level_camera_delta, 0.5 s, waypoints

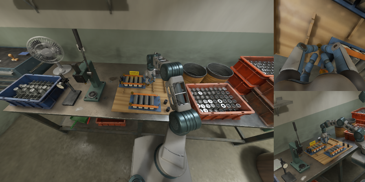R 120 660 671, 0 100 1, -88 0 47, 20, tips 0 -19 157, 20 0 158, 0 20 158, -20 0 157. Base. Head 4 50. Camera 1543, 0 77 64, 100 0 0

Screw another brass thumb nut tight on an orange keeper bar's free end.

R500518500500500500481t500506498i491500497m500491497r508500497 B500500500
